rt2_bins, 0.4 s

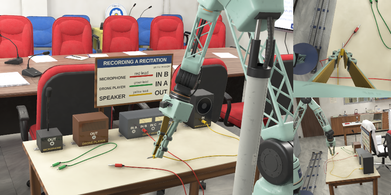R 579 143 75, -1 35 -94, 100 2 0, 13. Base. Camera -739 888 780, 85 -44 -29, -44 -90 5

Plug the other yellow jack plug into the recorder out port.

0 158 94 132 119 129 73 255 128 128 128
